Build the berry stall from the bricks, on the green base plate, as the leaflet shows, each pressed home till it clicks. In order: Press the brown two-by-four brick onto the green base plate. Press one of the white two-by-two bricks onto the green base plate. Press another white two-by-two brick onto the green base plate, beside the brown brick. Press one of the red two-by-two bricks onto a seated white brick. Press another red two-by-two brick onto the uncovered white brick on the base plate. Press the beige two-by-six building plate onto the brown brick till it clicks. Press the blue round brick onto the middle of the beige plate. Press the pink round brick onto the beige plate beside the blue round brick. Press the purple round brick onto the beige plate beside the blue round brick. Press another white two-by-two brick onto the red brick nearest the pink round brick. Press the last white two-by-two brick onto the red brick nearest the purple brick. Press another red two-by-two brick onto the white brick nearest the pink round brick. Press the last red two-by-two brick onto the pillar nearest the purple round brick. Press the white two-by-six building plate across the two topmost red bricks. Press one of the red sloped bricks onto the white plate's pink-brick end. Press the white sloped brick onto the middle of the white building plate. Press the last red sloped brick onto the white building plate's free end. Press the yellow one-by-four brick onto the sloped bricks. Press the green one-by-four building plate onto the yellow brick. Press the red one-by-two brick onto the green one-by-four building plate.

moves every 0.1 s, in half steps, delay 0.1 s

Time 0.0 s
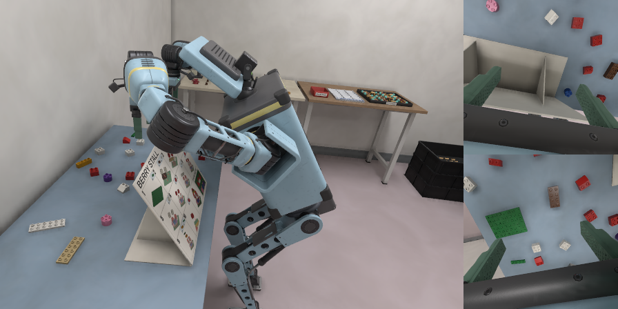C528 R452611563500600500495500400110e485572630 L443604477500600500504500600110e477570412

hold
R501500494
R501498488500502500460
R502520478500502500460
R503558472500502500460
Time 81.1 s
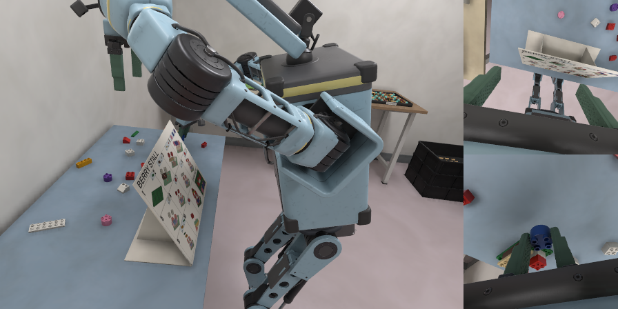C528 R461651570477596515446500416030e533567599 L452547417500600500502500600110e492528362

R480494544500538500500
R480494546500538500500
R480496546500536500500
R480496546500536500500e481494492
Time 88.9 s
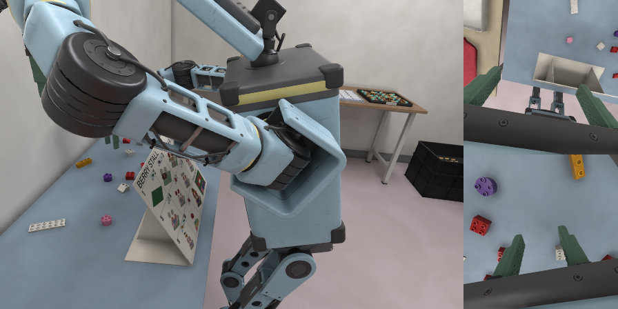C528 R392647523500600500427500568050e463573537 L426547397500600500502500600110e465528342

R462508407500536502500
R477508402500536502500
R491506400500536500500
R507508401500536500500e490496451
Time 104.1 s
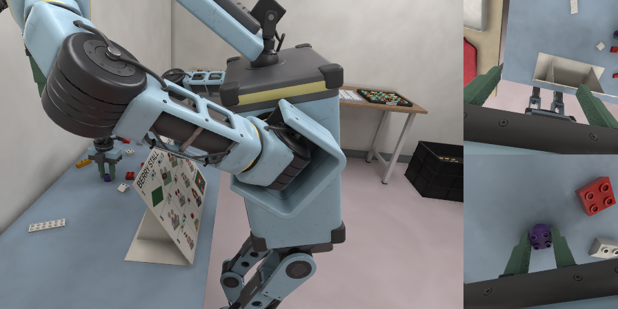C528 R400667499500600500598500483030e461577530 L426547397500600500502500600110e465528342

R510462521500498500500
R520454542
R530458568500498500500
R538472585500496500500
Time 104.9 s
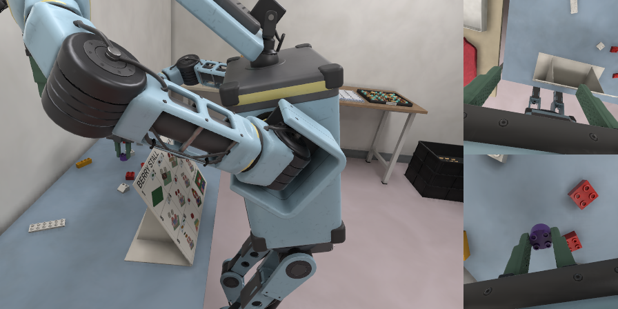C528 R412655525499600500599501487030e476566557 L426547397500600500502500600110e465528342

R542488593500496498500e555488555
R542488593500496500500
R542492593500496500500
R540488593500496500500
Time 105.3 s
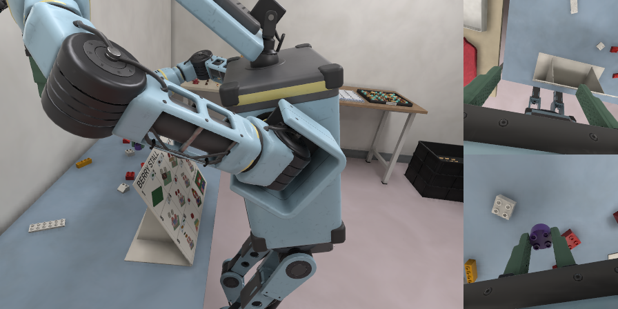C528 R422652545500600500599500490030e489564569 L426548397500600500502500600110e465528342

R540488593500496500500
R542490593502496500500
R542490595502496500500
R540490593
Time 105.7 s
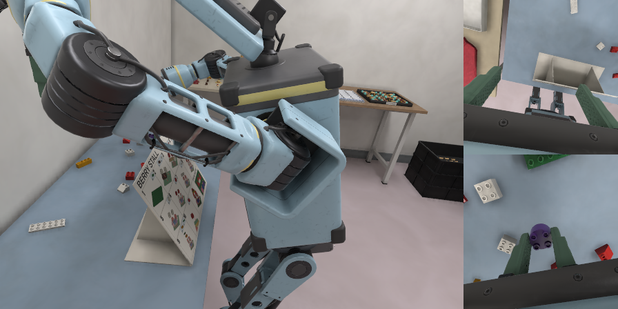C528 R431650565500600500600500493030e502564577 L426547397500600500502500600110e465528342

R542490593500496500500e546494520
R542490593e548496518
R540490593502496500500e541502514
R542496591502496498500
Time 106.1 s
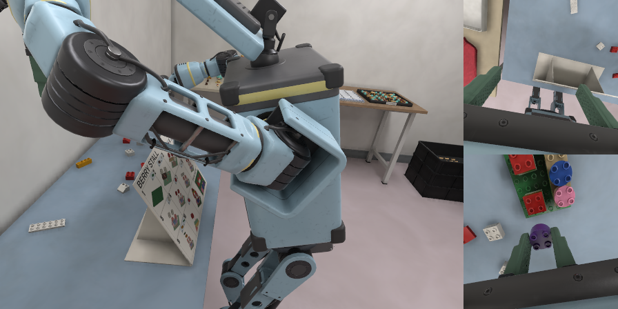C528 R441648586499600500600501495030e513564581 L426547397500600500502500600110e465528342

R538500587500496500500
R537512579500496500500
R525522556
R513528533502498500500
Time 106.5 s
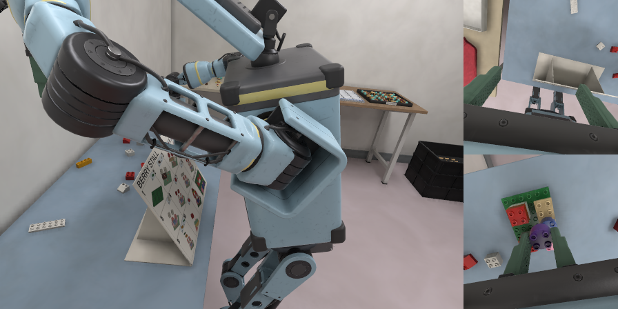C528 R449649604500600500600500499030e517566582 L426547397500600500502500600110e465527342

R505518516
R502506504
hold
hold
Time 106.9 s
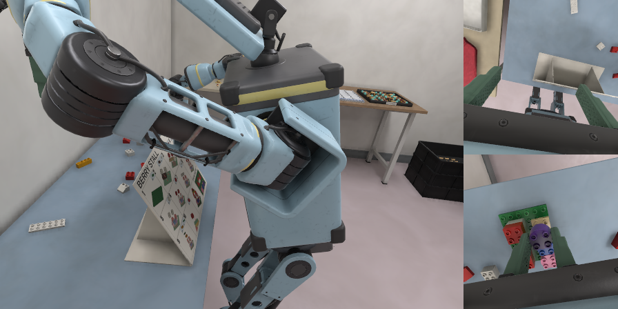C528 R450652606500600500600500499030e517567582 L426547397500600500502500600110e465527342

R500506500498500498500
R500512500
R500518498
R500522500
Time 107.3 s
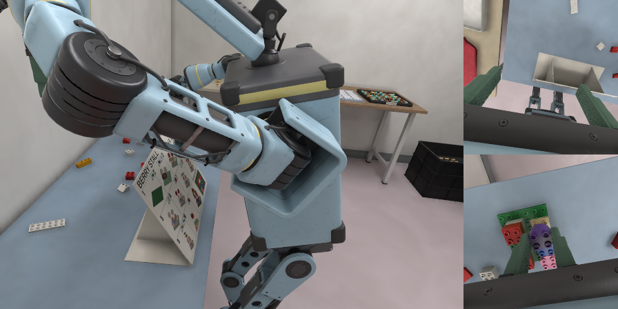C528 R450654606500600499600500499030e515567582 L426547397500600500502500600110e465527342

R500520498
R499514494
R499512494
R500512498
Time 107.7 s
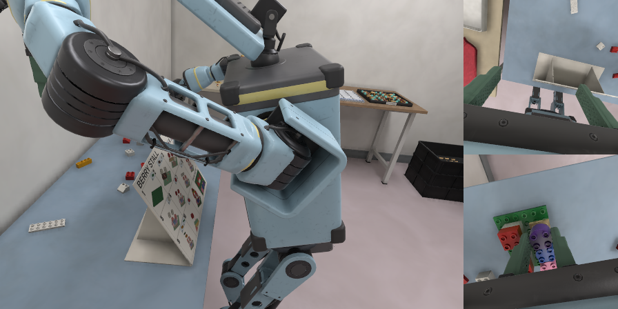C528 R450658606501600500600499499030e514568581 L426547397500600500502500600110e465527342

R500514500
R500516500
R502518500
R502522500
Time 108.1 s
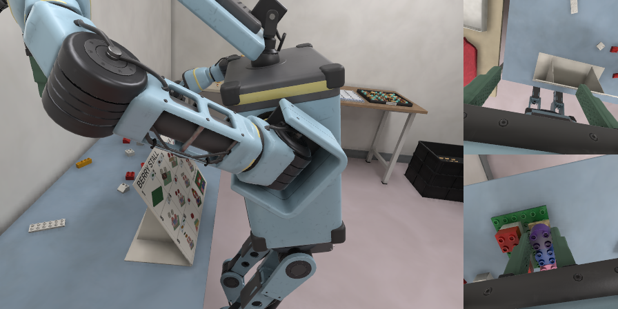C528 R450659606500600500600500499030e513569581 L426547397500600500502500600110e465527342

hold
R502520500
hold
hold
R502510500
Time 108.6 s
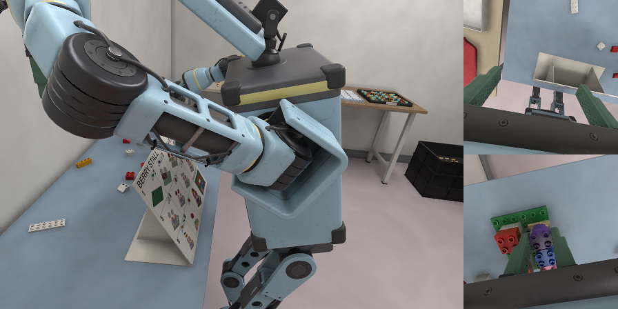C528 R450660606500600500600500499029e513569581 L426548396500600500502500600110e465528342

R502500500498500498510
R500500500498500498509
R498498500
hold
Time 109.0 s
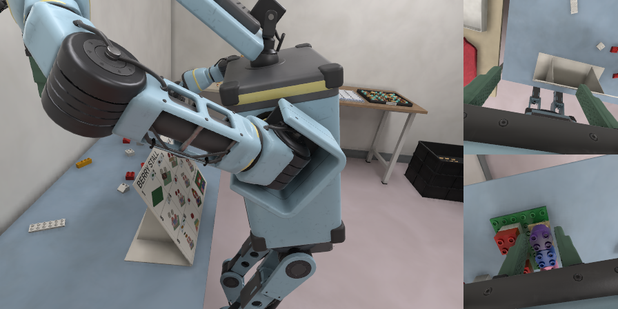C528 R450660606501600499600499499039e513569581 L426547397500600500502500600110e465527342

R502494500
R500480500
R498462498
R485450487
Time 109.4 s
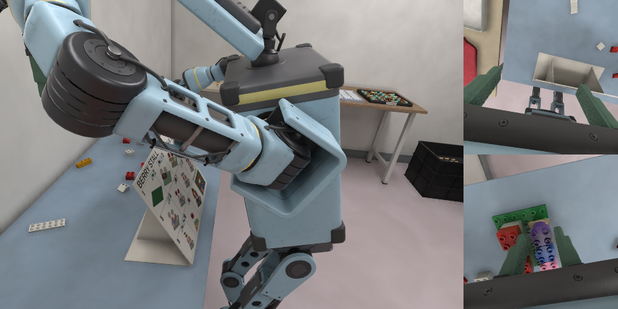C528 R450655605501600499600499499039e515568582 L426547397500600500502500600110e465527342

R467450473
R446470455502500500500e465484489
R430492440e442486479
R422504435500500500500
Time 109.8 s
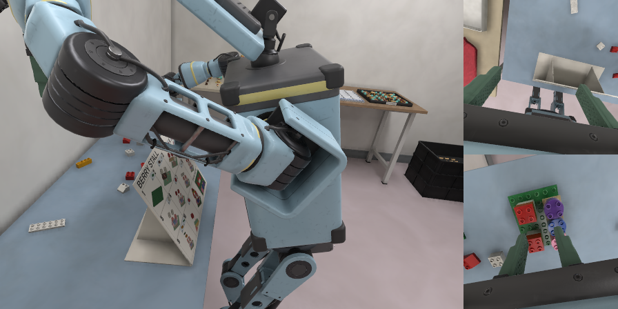C528 R439648596501600500600499499039e508565579 L426548397500600500502500600110e465528342

R422506435500500502500
R428510436
R433506442
R446506455
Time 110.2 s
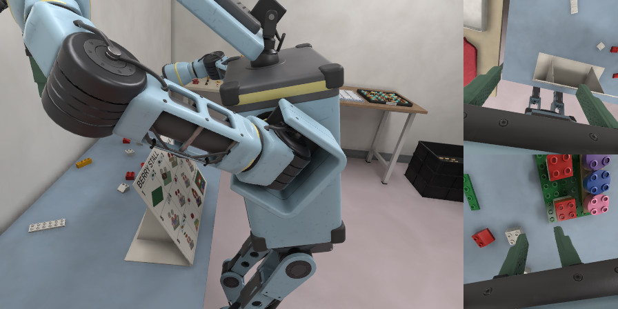C528 R423650583500600500600500499039e493566572 L426547397500600500502500600110e465527342

R461508467
R480506482
hold
hold
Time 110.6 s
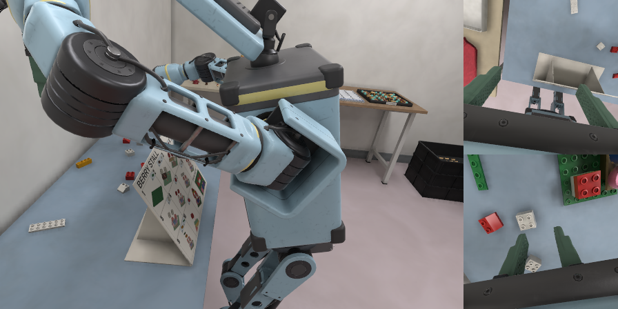C528 R417651578500600500600500499039e488567568 L426547397500600500502500600110e465527342

hold
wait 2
R500500502
hold
hold
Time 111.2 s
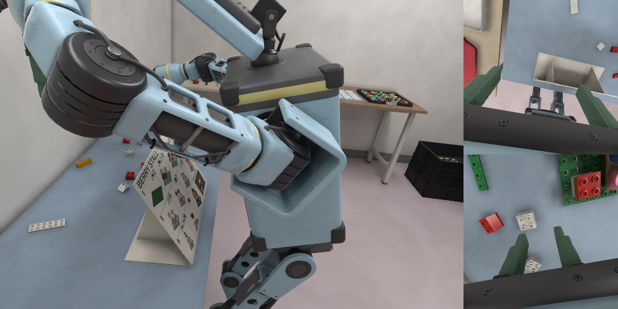C528 R418651579500600500600500499039e488567568 L426547397500600500502500600110e465527342

R500500500
hold
B500498500
B500492500
B501484500
B501476500
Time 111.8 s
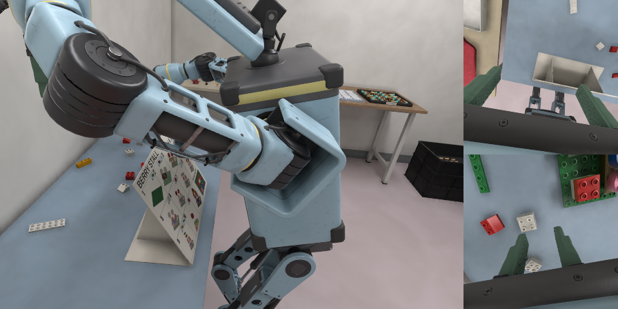C528 R418650581500600500600500499039e488567572 L426547399500600500502500600110e465528345

B501472500
B501470501
B501472501
B501476500
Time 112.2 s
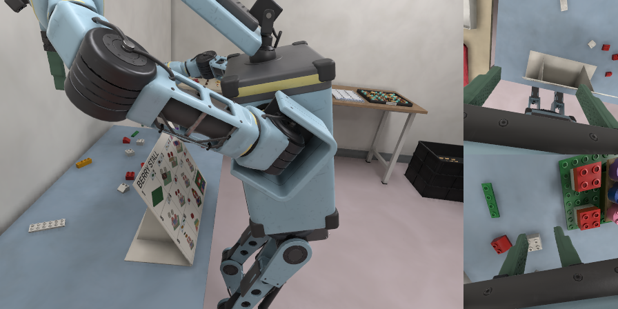C528 R417651595500600500600500499039e488567584 L426547413500600500502500600110e466527358

B501482500
B500491500
hold
hold
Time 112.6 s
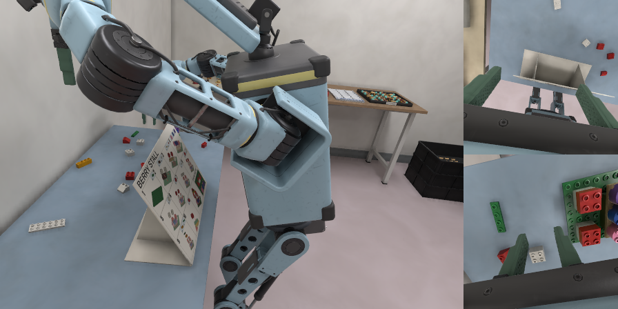C528 R418651600500600500600500499039e488567589 L426547419500600500502500600110e466527363

hold
hold
hold
hold
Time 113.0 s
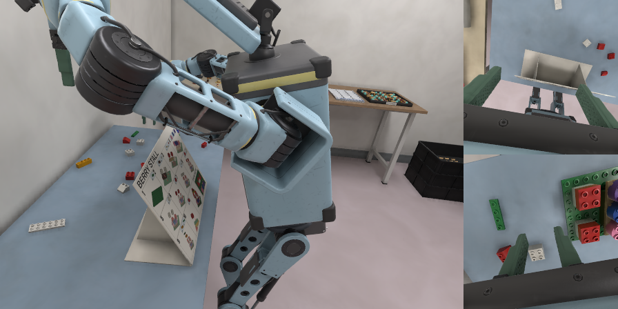C528 R418651599500600500600500499039e488567589 L426547418500600500502500600110e466528363

hold
hold
hold
hold
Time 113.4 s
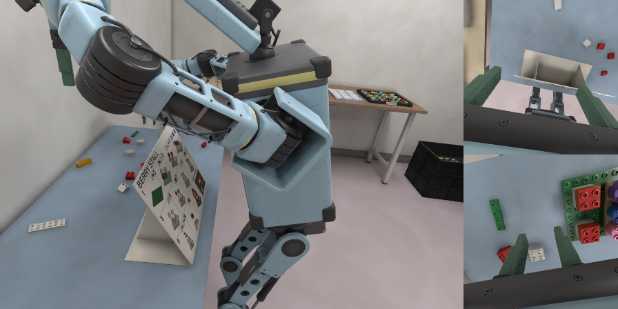C528 R418651599500600500600500499039e488567589 L426547417500600500502500600110e466527363

R497484490500492500500
R494468476500482500511
R488474451500474500500
R484492429500470500500
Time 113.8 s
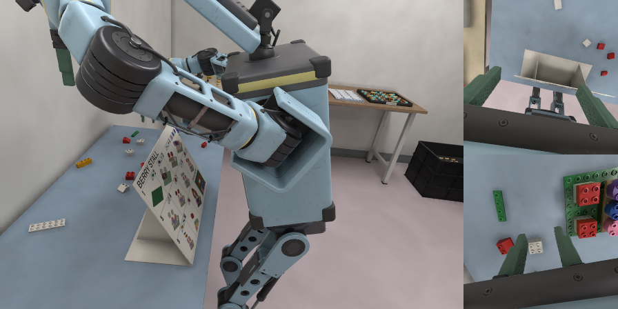C528 R416646594500600500599500511050e488565589 L426547418500600500502500600110e466527363

R479506418500468500500
R477516416500468500500
R478520414500468500500
R478518414500468500500
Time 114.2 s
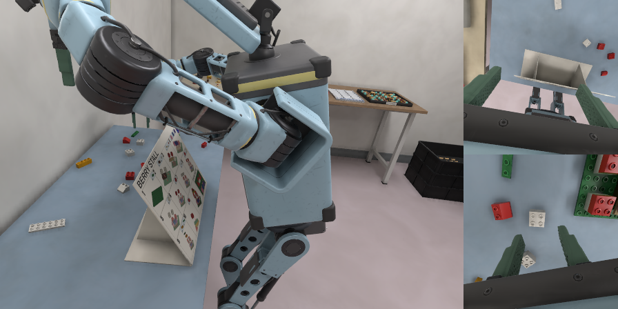C528 R411649575500600500594500535050e482566584 L426547418500600500502500600110e466528363

R478520414500468500500
R479522416500468500500e463506461
R482528427500468500500e466510461
R485534441500468500500e473518464
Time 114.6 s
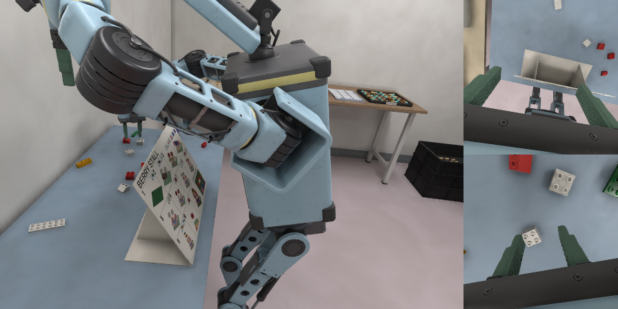C528 R407654558500600500582500557050e474568576 L426548417500600500502500600110e466528363

R491538463498472500500
R496538482500480500500
R497520494500490502500
R500506498
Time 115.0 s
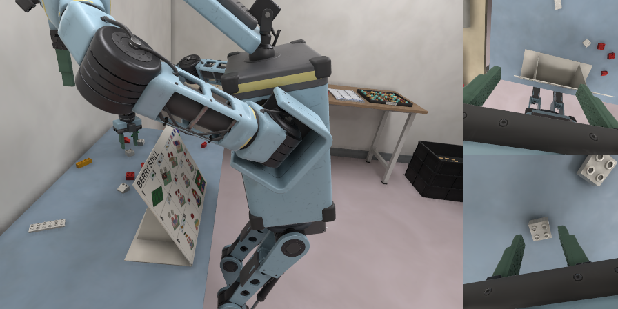C528 R405661552500600500572500569050e471572572 L426547418500600500502500600110e466528363

hold
hold
R500512500
R500524500
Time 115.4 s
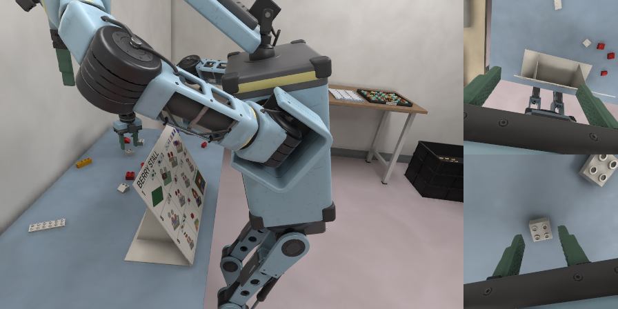C528 R405662552500600500572500569050e471572571 L426547418500600500502500600110e466527363

R502530500
R500528500
R500520500
R500510500
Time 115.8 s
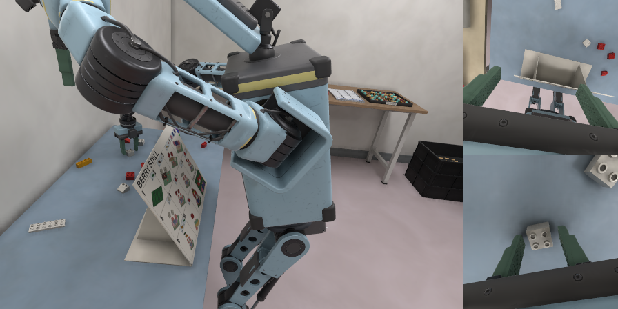C528 R405667552500600500572500569050e471576570 L426547418500600500502500600110e466528363

hold
hold
R500500500500500500460
R500500500500500498460
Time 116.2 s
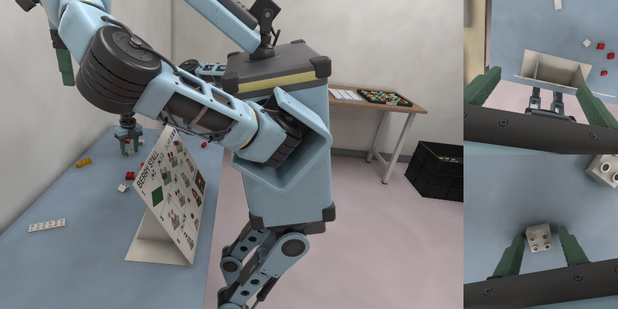C528 R405668552500600500572500569041e471576570 L426547418500600500502500600110e466527363

R500500500500500498460
R500500500500500500500
hold
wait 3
R500488500
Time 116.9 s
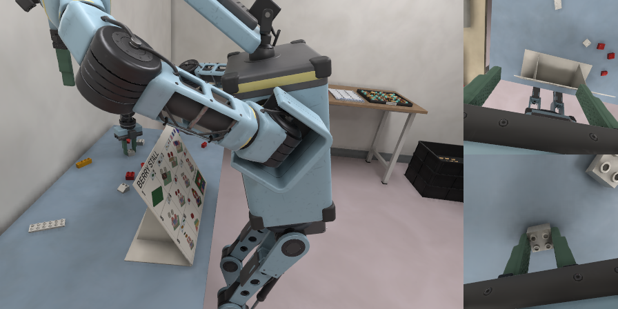C528 R405668552500600500572500569030e470576570 L426547418500600500502500600110e466527363

R500474502
R507460509500492500500
R518450521500482500500
R534452539500474500500
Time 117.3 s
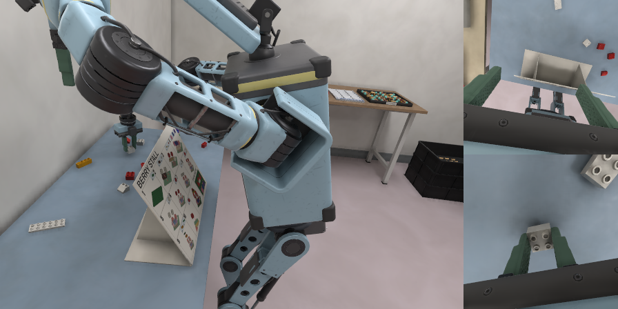C528 R407661554500600500569500572030e473571574 L426547417500600500502500600110e466527363

R547460556500468500500
R554470564500466500500
R556474565500466500500
R558478565500466498500e560480549
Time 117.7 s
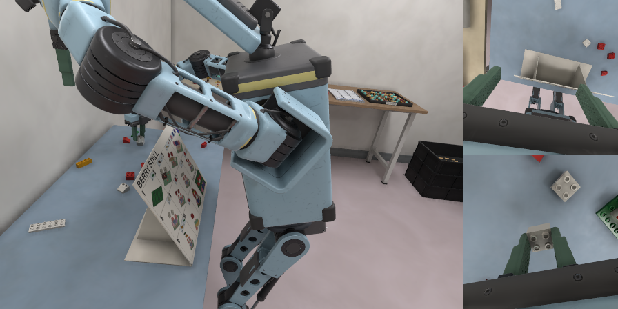C528 R417653566499600500550500587030e486566587 L426547418500600500502500600110e466528363

R556476565500466498500
R556476565500468500500
R556480565500468500500
R552490562502466500500
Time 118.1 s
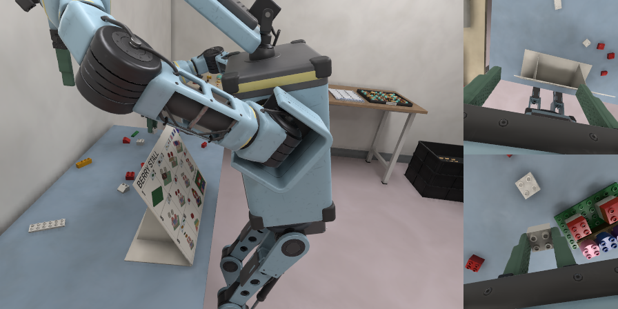C528 R430648580499600500527500596030e501563597 L426547418500600500502500600110e466527363

R545504552502466500500
R529518536500472500500
R514526519500480498500
R505520508500488498500
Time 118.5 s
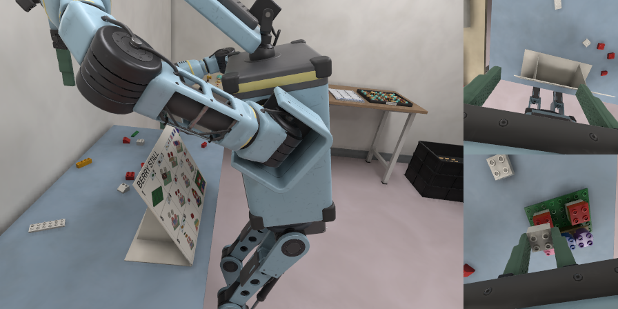C528 R438650589500600500504500600030e508565600 L426547418500600500502500600110e466527363

hold
hold
hold
hold
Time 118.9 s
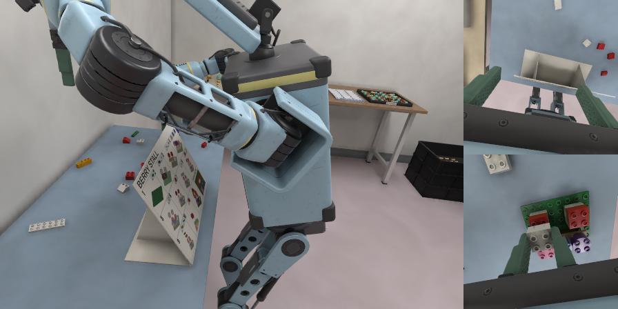C528 R438651590500600500501500600030e507565600 L426547418500600500502500600110e466527363

hold
R498500498
hold
R500500498
hold
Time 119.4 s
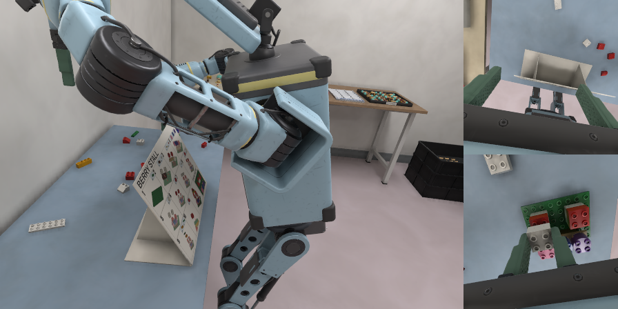C528 R438651590500600500501500600030e507565600 L426547418500600500502500600110e466527363

hold
R498506500
R496514500
R496516500
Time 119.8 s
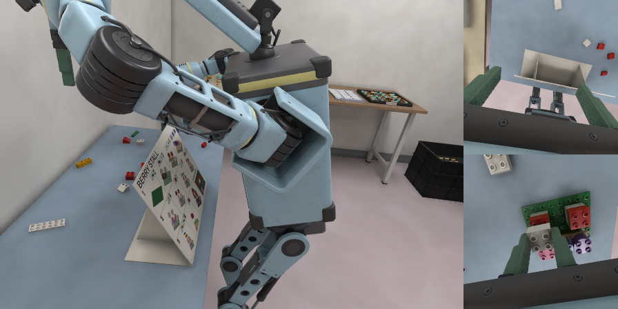C528 R438653590500600500501500600030e506566599 L426547418500600500502500600110e466527363

R498516500
R500514500
R500512500
R500512500
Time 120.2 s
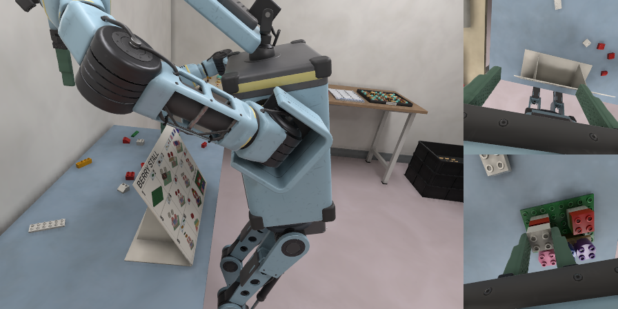C528 R437656590500600500501500600030e505567599 L426547418500600500502500600110e466527363

R500514500
R500520500
R500522500500500500500
hold
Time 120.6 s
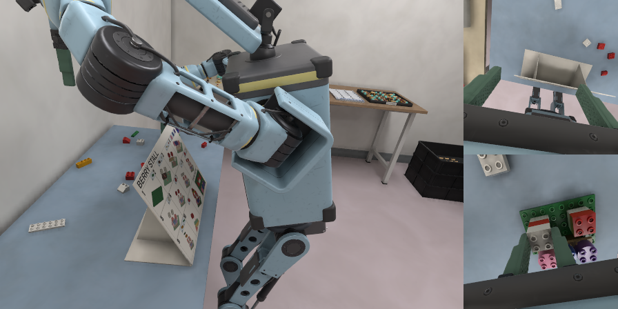C528 R437657590500600500501500600030e505567599 L427547417500600500502500600110e466527363

R500520500
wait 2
R500510500
R500502500500500500513
R500500500
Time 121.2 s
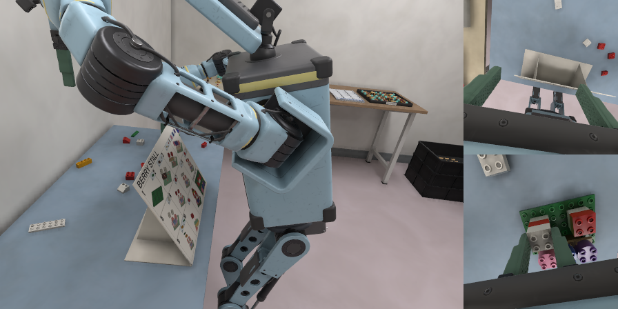C528 R437657590500600500501500600030e505567599 L426548417500600500502500600110e466528363

hold
hold
R500494500
R500478500
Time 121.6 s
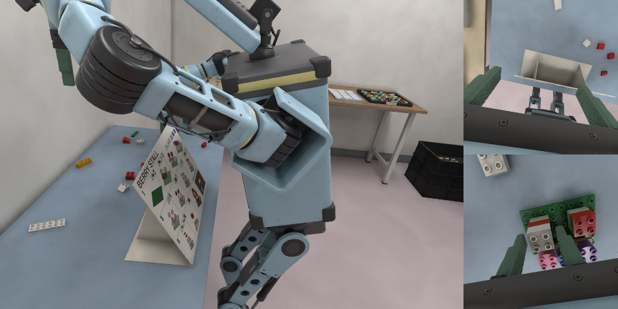C528 R437657590500600500501500600043e505567599 L426547417500600500502500600110e466527363

R498460498e506482503
R488452495
R471456488500500500506
R448484478
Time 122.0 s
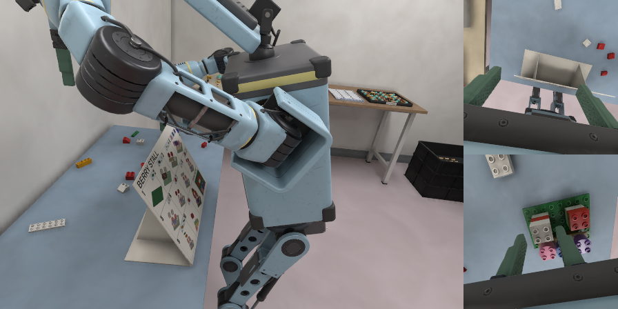C528 R435648589500600500501500600044e505564599 L426547418500600500502500600110e466527363

R427512472
R419526469
R421528469
R435536473
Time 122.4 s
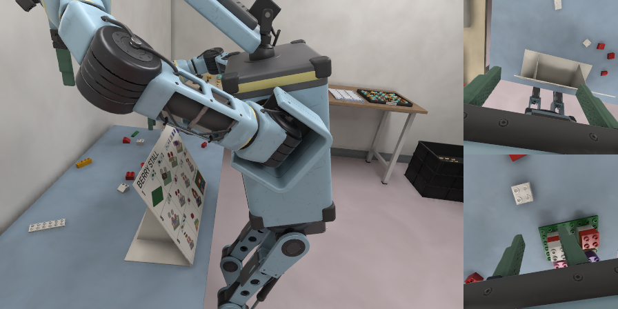C528 R420650583500600500501500600049e488567589 L426547418500600500502500600110e466527363

R450542480
R469542489
R485536493500502502500
R496522498
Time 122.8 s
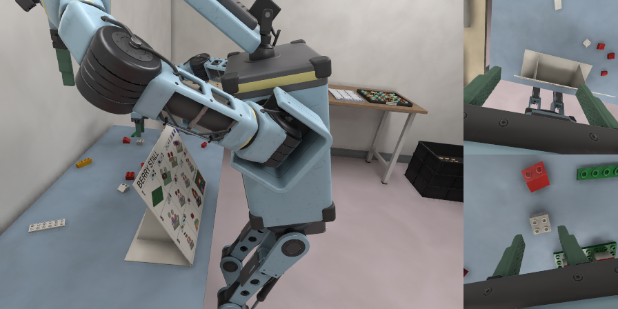C528 R410659579500600500501500600049e480573581 L426547418500600500502500600110e466527363

R500508502
hold
hold
R500514502500498500500
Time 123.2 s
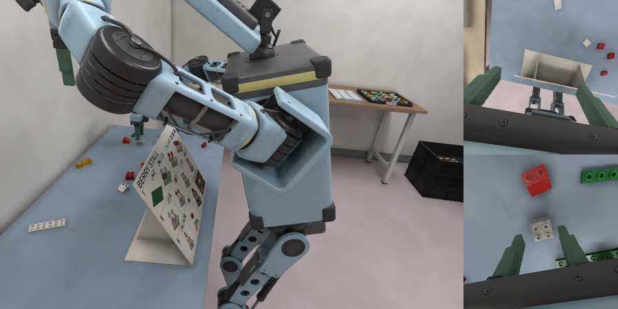C528 R410660579500600500502500600049e480573581 L426547418500600500502500600110e466527363

R500526502
R500530502
R498528500
R500520500
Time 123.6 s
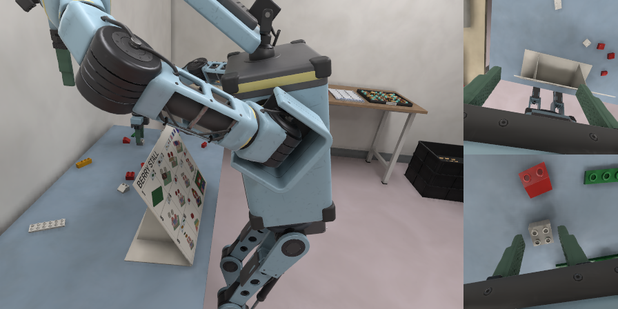C528 R410666580500600500501500600049e478577579 L426547418500600500502500600110e466527363

R500510500
R500504500
hold
hold
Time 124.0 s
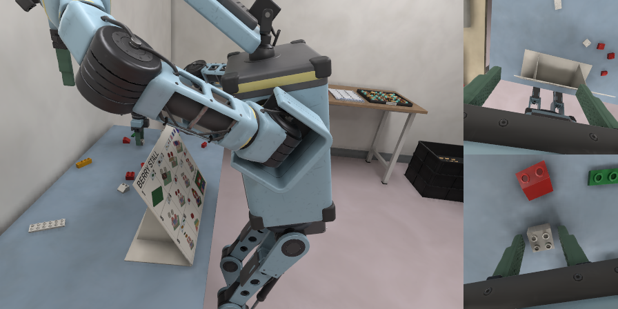C528 R410668580500600500501500600049e478578579 L426547418500600500502500600110e466527363

R500500500500500500460
R500500500500500500460
R500500500500500500460
R500500500500500500469
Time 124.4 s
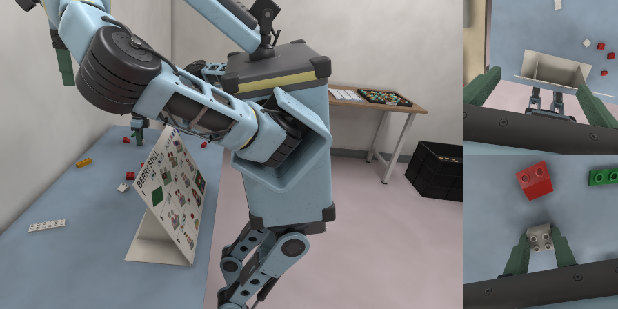C528 R410668580500600500501500600030e478578579 L426547418500600500502500600110e466527363

hold
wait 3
R500488500
R502474502e503478508
R507456507
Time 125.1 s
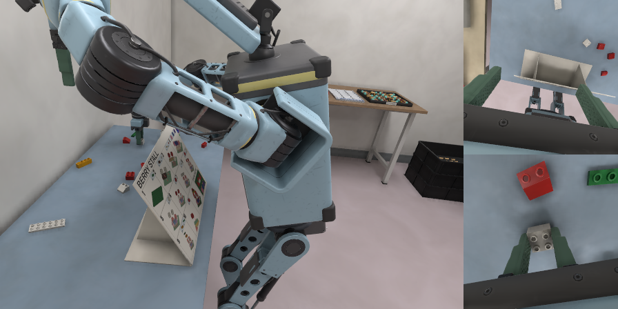C528 R410665580500600500501500600030e479575580 L426547418500600500502500600110e466527363

R516442517
R531436529
R544438542
R555446551
